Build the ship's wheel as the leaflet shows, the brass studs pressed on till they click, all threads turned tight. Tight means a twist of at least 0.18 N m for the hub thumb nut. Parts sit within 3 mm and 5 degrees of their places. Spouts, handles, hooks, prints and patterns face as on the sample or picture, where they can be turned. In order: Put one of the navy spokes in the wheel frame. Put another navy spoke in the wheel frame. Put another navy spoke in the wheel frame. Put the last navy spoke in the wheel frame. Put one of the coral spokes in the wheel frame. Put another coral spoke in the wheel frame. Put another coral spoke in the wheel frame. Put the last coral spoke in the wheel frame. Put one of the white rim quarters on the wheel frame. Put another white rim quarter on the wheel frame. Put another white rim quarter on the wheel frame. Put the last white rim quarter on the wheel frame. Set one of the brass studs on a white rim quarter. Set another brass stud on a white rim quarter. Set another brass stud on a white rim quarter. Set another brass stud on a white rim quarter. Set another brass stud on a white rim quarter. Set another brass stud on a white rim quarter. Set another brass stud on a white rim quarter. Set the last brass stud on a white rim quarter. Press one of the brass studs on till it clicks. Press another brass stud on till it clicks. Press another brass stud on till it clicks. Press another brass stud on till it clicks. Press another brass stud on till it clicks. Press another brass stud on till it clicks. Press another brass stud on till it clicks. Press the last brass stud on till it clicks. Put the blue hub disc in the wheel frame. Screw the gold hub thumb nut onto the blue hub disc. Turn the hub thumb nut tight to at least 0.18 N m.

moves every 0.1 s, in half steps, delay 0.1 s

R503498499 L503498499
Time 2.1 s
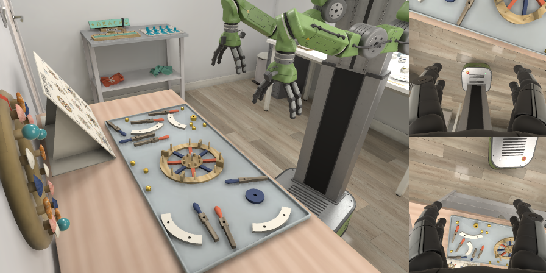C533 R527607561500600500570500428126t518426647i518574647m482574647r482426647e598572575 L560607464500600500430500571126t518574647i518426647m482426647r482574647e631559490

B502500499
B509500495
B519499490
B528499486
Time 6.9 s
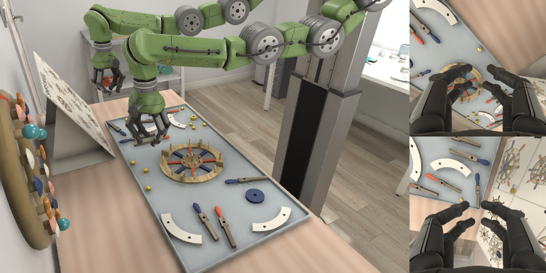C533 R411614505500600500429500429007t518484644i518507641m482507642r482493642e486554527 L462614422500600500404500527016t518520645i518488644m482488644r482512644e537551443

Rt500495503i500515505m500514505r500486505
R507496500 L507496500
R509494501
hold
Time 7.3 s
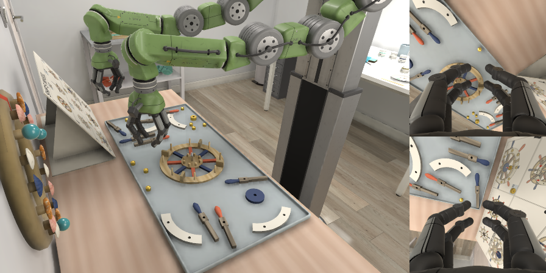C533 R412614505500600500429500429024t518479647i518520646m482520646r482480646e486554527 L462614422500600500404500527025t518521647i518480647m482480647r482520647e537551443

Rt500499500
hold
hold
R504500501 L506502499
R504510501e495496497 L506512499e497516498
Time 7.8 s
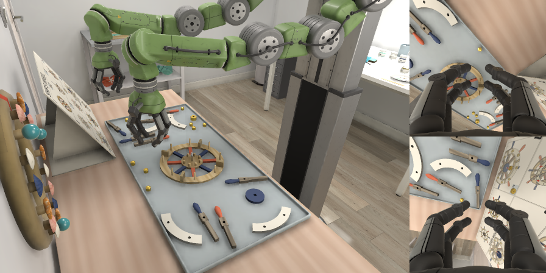C533 R411614505500600500429500429027t518479647i518521646m482521646r482479646e486554527 L462614422500600500404500527025t518521647i518480647m482480647r482520647e537551443

R504526501e495520497 L504526501e497530498
R506540499e495540497 L504540501e497542498
R506550499e495550497 L504552501e497548498
R503556499e495548497 L503558499e497550498
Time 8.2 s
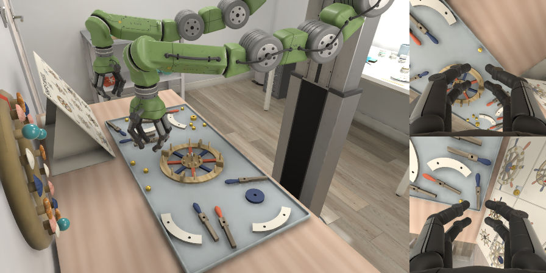C533 R412621505500600500429500429027t518479647i518521646m482521646r482479646e486562527 L463621422500600500404500527025t518521647i518480647m482480647r482520647e537560443

R504556501e495546497 L503554499e497548498
R504544501e495542497 L504546501e497544498
R504542501e497540498 L504540501e497540498
R504542501e495540497 L504542501e497542498
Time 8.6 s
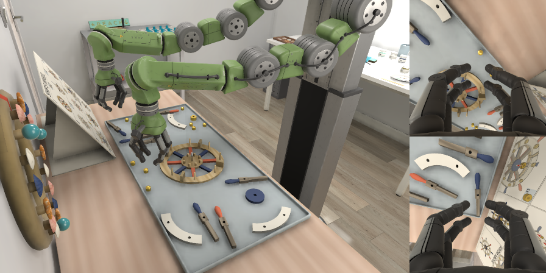C533 R411632505500600500429500429027t518479647i518521646m482521646r482479646e486572527 L462632422500600500404500527025t518521647i518480647m482480647r482520647e538570443

R504542501e495540497 L504544501e497542498
R506540499e495540497 L506542499e497542498
R504540501e497538498 L504540498e497540498
R504532501e497536498 L503532499e495536497
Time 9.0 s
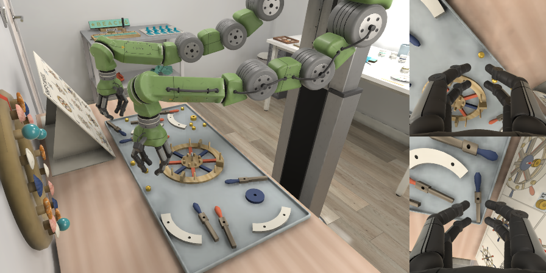C533 R412642505500600500429500429027t518479647i518521646m482521646r482479646e486581527 L462642422500600500404500527025t518521647i518480647m482480647r482520647e537580443

R504520501e495528497 L504520501e497526498
Re495512497 L504506501
hold
hold
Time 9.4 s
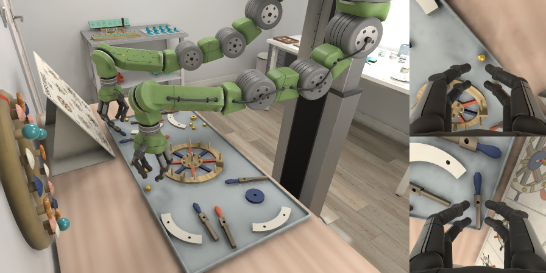C533 R411646505500600500429500429027t518479647i518521646m482521646r482479646e486586527 L462645422500600500404500527025t518521647i518480647m482480647r482520647e537584443

hold
hold
hold
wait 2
L503500499502508501500
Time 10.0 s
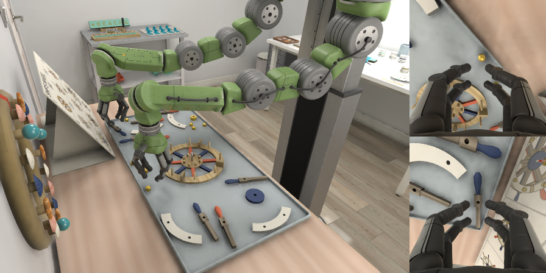C533 R412646505500600500429500429027t518479647i518521646m482521646r482479646e486585527 L462646422500600500404500527025t518521647i518480647m482480647r482520647e537584443

L504502498502518501500
L503502492500538500500
L502500489500556500500
L500498488500558500500
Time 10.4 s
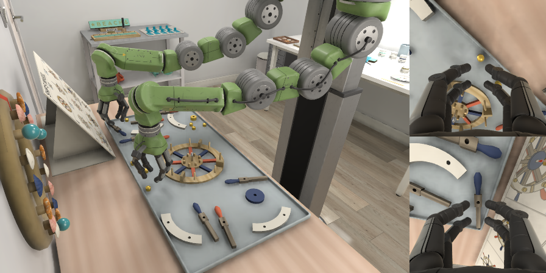C533 R412646505500600500429500429027t518479647i518521646m482521646r482479646e486586527 L462646421500600500411500545025t518521647i518480647m482480647r482520647e537582442

L501496491499550502500
L502498494499534502500
L504498498500518500500
hold
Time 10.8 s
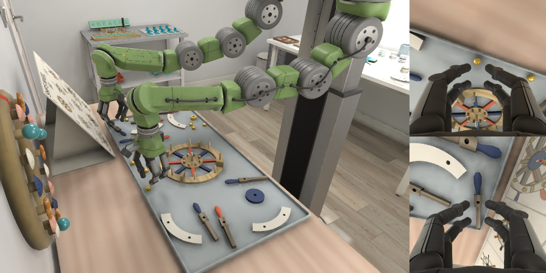C533 R412646505500600500429500429027t518479647i518521646m482521646r482479646e486586527 L462646420500600500429500571025t518521647i518480647m482480647r482520647e536580442

hold
hold
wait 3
L506510499
L506520499
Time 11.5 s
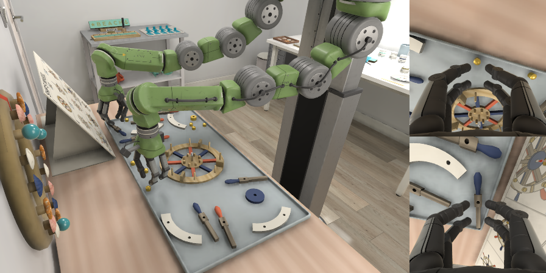C533 R412646505500600500429500429027t518479647i518521646m482521646r482479646e486586527 L462646420500600500430500571025t518521647i518480647m482480647r482520647e536581442

L504528498
L504528498
L504526501
L504520501
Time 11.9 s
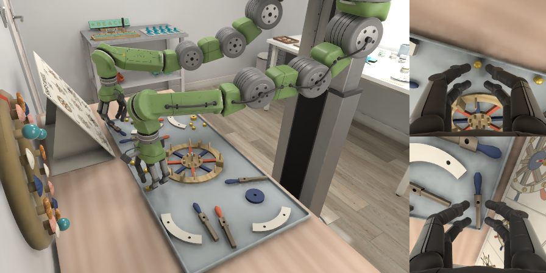C533 R412646505500600500429500429027t518479647i518521646m482521646r482479646e486586527 L462652419500600500430500571025t518521647i518480647m482480647r482520647e536583441

L504512501
L504506501
L504504501
hold
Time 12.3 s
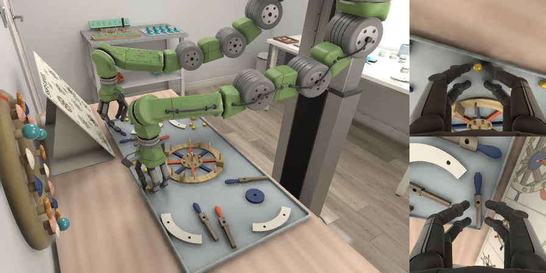C533 R412646505500600500429500429027t518479647i518521646m482521646r482479646e486586527 L462654419500600500430500571025t518521647i518480647m482480647r482520647e536583441

hold
L504502501t500495500i500505500m500505500r500495500
L506500499
Lt500495500i500505500r500495500
L504500501t500495500i500506500m500506500r500494500
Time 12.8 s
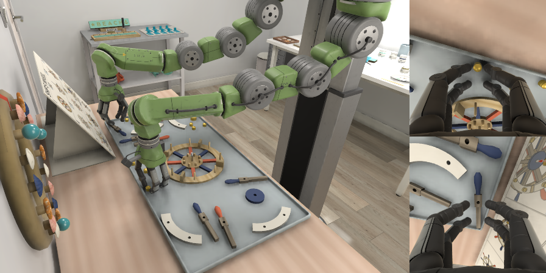C533 R412646505500600500429500429027t518479647i518521646m482521646r482479646e486585527 L462654419500600500430500571018t518516647i518482647m482483647r482517647e536583441

Lt500495500m500505500r500495500
Lt500495500i500506500m500505500r500495500
Lt500499500i500502499m500506500r500494500
Lm500505500r500494500
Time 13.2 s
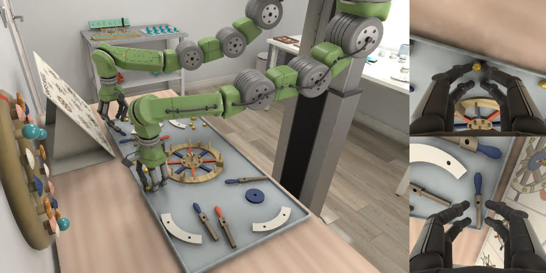C533 R412646505500600500429500429027t518479647i518521646m482521646r482479646e486586527 L462654419500600500430500571013t518512647i518483648m482488647r482511647e536583441

L504500501m500506500r500494500
L504488501t500496499i500505499m500503499r500497499
L504474501t500492497i500512496m500508496r500493496
L504460501t500488495i500517494m500513493r500487493
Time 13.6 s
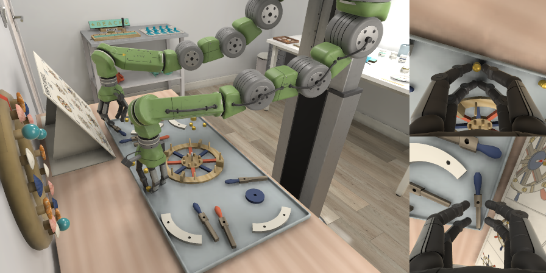C533 R412646505500600500429500429027t518479647i518521646m482521646r482479646e486586527 L462653419500600500430500571013t518512647i518483647m482493647r482507647e536583441

L509456497t500487494i500519492m500515492r500485492
L528468487i500519492
L547488476
L558504466
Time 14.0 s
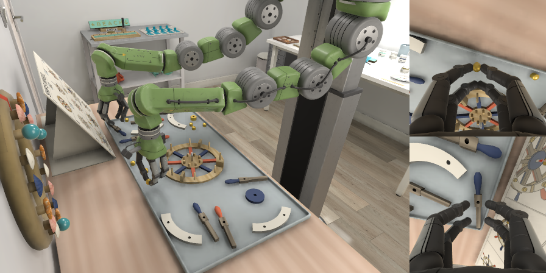C533 R412646505500600500429500429027t518479647i518521646m482521646r482479646e486586527 L465646417500600500430500571010t518511647i518484647m482495646r482505646e541584441

L559510465
L545514475
L526514486500500500500
L511518495
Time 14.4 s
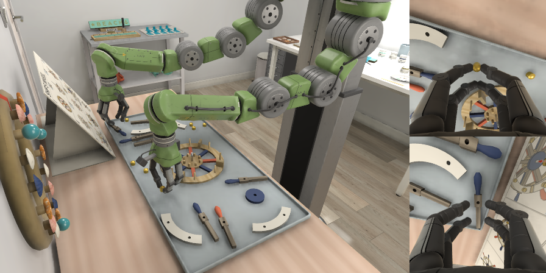C533 R412646505500600500429500429027t518479647i518521646m482521646r482479646e486585527 L475648411499600500430500571010t518511647i518484647m482495646r482505646e548589439

L504522501
L502520501
L502516501
L503510499
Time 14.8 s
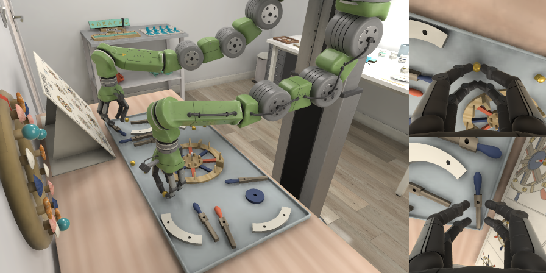C533 R412646505500600500429500429027t518479647i518521646m482521646r482479646e486586527 L475653411500600500430500571010t518511647i518485647m482495646r482505646e548591439

hold
L503500499
hold
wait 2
R503508502
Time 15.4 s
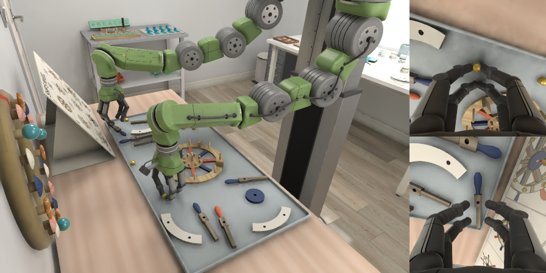C533 R412646505500600500429500429027t518479647i518521646m482521646r482479646e486586527 L475654411500600500430500571010t518511647i518484647m482495646r482505646e548591439

R505518503501502498500
R505526503
R503524502
R505518503
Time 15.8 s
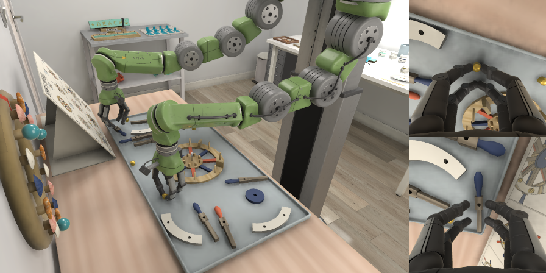C533 R412651505501600500429501430027t518479647i518521646m482521646r482479646e486586527 L475654411500600500430500571010t518511647i518485647m482495646r482505646e548591439

R508510506
R514502512
R517498514
R519498515
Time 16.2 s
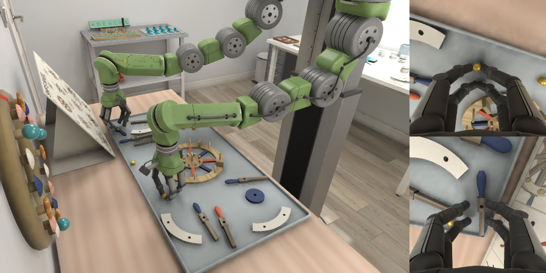C533 R413652507500600500429500430027t518479647i518521646m482521647r482479646e488590528 L475654411500600500430500571010t518511647i518484647m482495646r482505646e548591439

R517496514
R513492509
R506490502
R497492493
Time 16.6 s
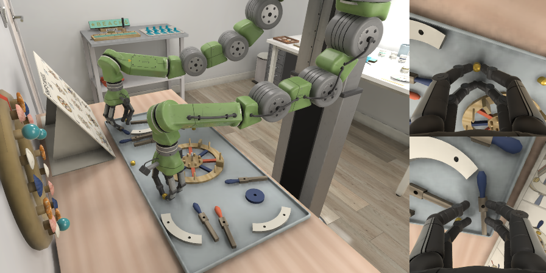C533 R415651509500600500429500430027t518479647i518521646m482521647r482479646e490592529 L475654411500600500430500571010t518511647i518484647m482495646r482505646e548591439

R493498488
R496508492
R499516497
R502516501
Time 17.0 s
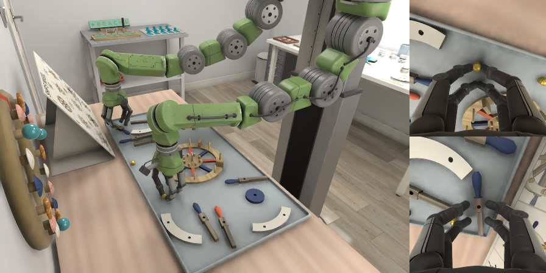C533 R414653507501600500429501430027t518479647i518521646m482521647r482479646e488590528 L475654411500600500430500571010t518511647i518484647m482495646r482505646e548591439

R504508501
hold
hold
Rt500505500i500496500m500495500r500505500
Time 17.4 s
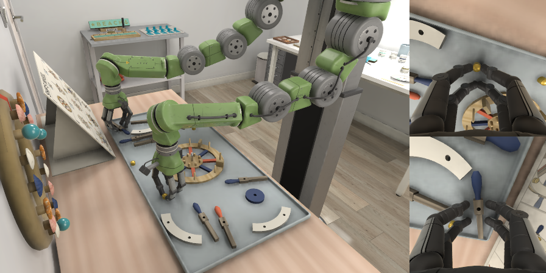C533 R414654507500600500429500430027t518479647i518521646m482521646r482479646e488591528 L475654411500600500430500571010t518511647i518484647m482495646r482505646e548591439

hold
Rt500505500i500496500m500495500r500505500
R503498502t500505500i500496500m500495500r500505500
Rt500505500i500496500m500495500r500505500
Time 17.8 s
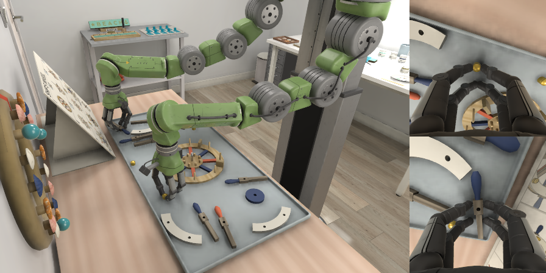C533 R414654507500600500429500430017t518485647i518517646m482517647r482485647e488591528 L475654411500600500430500571010t518511647i518485647m482495646r482505646e548591439

Rt500505500i500496500m500494500r500505500
Rt500499500i500501500m500494500r500505500
Rm500499500r500505500
Rt500502499i500498500m500497499r500501500
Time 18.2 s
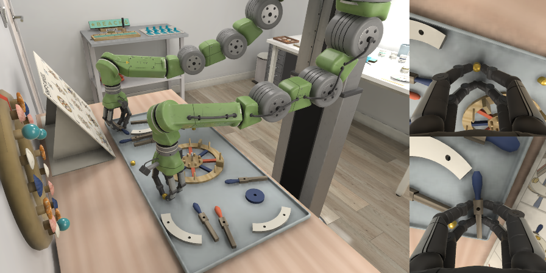C533 R414654507500600500429500430017t518485647i518518647m482515648r482489647e488590529 L475654411500600500430500571010t518511647i518484647m482495646r482505646e548591439

Rt500508498i500491498m500491497r500507497
Rt500512496i500485495m500484494r500513494
Rt500513494i500482492m500480491r500517491
Rr500516492
Rt500512495
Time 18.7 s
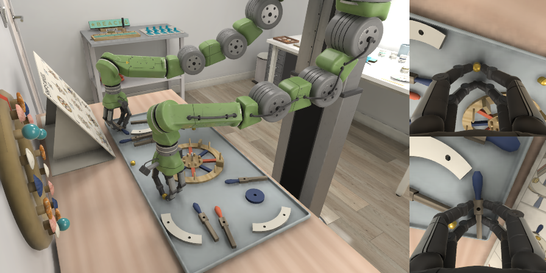C533 R414654507500600500429500430013t518487646i518516647m482513647r482491646e488590529 L475654411500600500430500571010t518511647i518484647m482495646r482505646e548591439

Rm500482492
hold
hold
R504484501 Lt500494498i500510497m500507497r500493497
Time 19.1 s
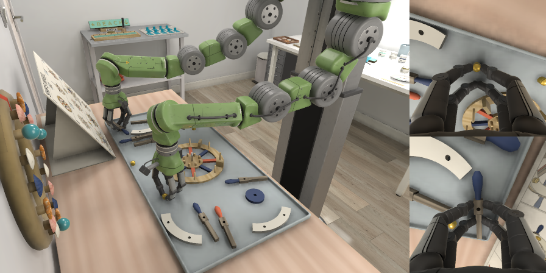C533 R414654507500600500429500430013t518487647i518516646m482513647r482491646e488590529 L475654411500600500430500571010t518511647i518485647m482495646r482505646e548591439

R504466501 L504496501t500499500i500501500m500501500r500499500
R508446498499498502500 L504492501t500501500i500499500m500499500r500501500
R518438495500492500500 L504490501t500501500i500498500m500499500r500502500
R540448483500480500500 L502480501t500502499i500498499m500498499r500502499
